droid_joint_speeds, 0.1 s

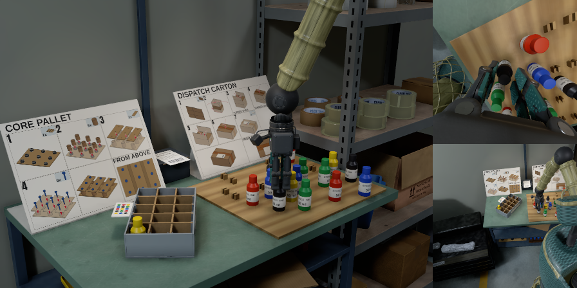R joints 135 6 -1 114 -10 -23 -16, 669 -269 98, -1 0 -100, 35 -94 0, 36. Torso joints 731. Base. Camera 368 1043 670, 33 -88 -33, -94 -35 0

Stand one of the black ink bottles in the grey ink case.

[-0.02, 0.02, 0.00, -0.02, 0.00, -0.01, -0.01, 0.87, -0.001, 0.000, 0.000, 0.00]
